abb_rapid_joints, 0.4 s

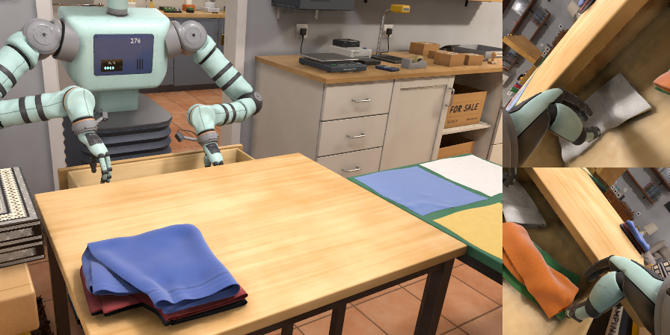R joints 35 54 -44 134 59 -101 90, 409 -166 792, -7 -1 -100, 98 19 -7, 57, tips 12 4 105, 18 74 105, 3 75 106. L joints 31 45 -50 123 37 -101 103, 436 163 726, 3 0 -100, -100 -9 -3, 22, tips 13 -22 104, 18 -56 105, 3 -56 105. Torso joints 191. Base. Camera 1620 -455 1311, -78 50 -37, 51 86 6
T_ROB_R: MoveAbsJ [35.2,54.4,-43.5,134.2,59.2,-101.1,90.3], vmax, fine, tool0;
T_ROB_R: g_MoveTo 57.5;
T_ROB_R: Set_thumb [12.5,4.4,104.5];
T_ROB_R: Set_index [17.5,74.3,105.5];
T_ROB_R: Set_middle [3.3,74.6,105.5];
T_ROB_L: MoveAbsJ [31.0,44.6,-49.7,122.8,37.4,-100.5,103.0], vmax, fine, tool0;
T_ROB_L: g_MoveTo 21.7;
T_ROB_L: Set_thumb [12.8,-22.2,104.3];
T_ROB_L: Set_index [17.6,-56.4,105.1];
T_ROB_L: Set_middle [3.4,-56.5,105.3];
Set_torso [191.5];
Set_base [0.0,0.0,0.0];

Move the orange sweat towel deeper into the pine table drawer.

T_ROB_R: MoveAbsJ [34.6,51.8,-45.5,132.9,55.9,-101.0,90.5], vmax, fine, tool0;
T_ROB_R: g_MoveTo 56.0;
T_ROB_R: Set_thumb [12.5,5.5,104.5];
T_ROB_R: Set_index [17.6,74.1,105.5];
T_ROB_R: Set_middle [3.3,73.6,105.5];
T_ROB_L: MoveAbsJ [34.2,40.7,-50.8,125.9,44.9,-108.5,102.6], vmax, fine, tool0;
T_ROB_L: g_MoveTo 36.4;
T_ROB_L: Set_thumb [12.7,-13.0,104.4];
T_ROB_L: Set_index [17.6,-65.8,105.2];
T_ROB_L: Set_middle [3.4,-65.8,105.5];
Set_base [0.0,-0.1,0.0];
